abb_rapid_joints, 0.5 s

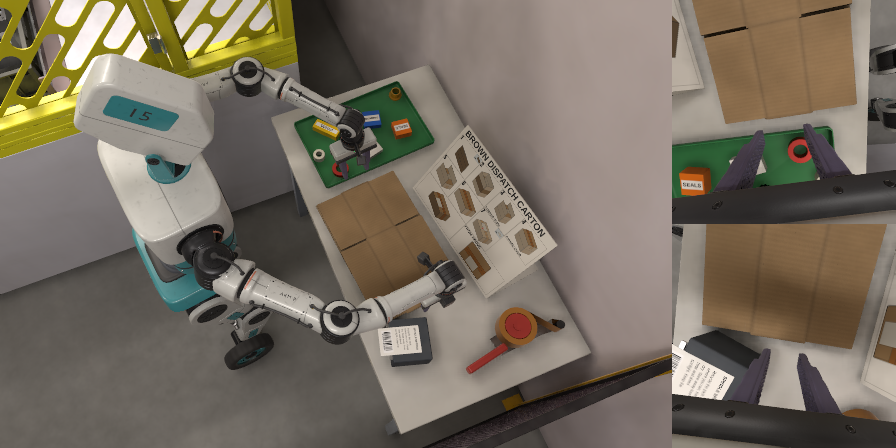R joints 78 56 -88 55 -91 80 -89, 527 -513 76, -1 1 -100, 100 -5 -1, 42. L joints 88 -4 -102 53 95 -75 -39, 551 -46 99, 5 -5 -100, -100 9 -5, 60. Torso joints 382. Base. Camera 96 -744 1664, 18 34 -92, 86 -50 -1
T_ROB_R: MoveAbsJ [77.9,56.5,-87.7,55.3,-90.7,80.1,-88.6], vmax, fine, tool0;
T_ROB_R: g_MoveTo 41.9;
T_ROB_L: MoveAbsJ [88.1,-4.0,-102.5,52.6,95.2,-75.3,-38.6], vmax, fine, tool0;
T_ROB_L: g_MoveTo 60.2;
Set_torso [382.3];
Set_base [0.0,0.0,0.0];

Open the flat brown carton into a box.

T_ROB_R: MoveAbsJ [77.5,56.0,-87.8,53.8,-91.0,79.3,-88.6], vmax, fine, tool0;
T_ROB_L: MoveAbsJ [84.6,-6.6,-103.2,45.8,95.0,-77.0,-41.0], vmax, fine, tool0;
